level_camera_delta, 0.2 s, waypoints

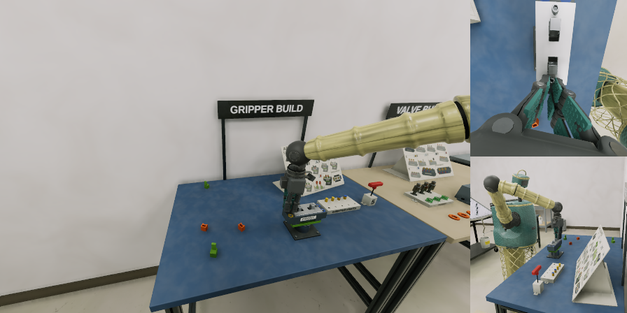R 221 430 503, 0 100 0, -5 0 -100, 9. Base. Camera 560, 0 39 92, 100 0 0

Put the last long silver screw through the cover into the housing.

R500503500500500500491 B500500500
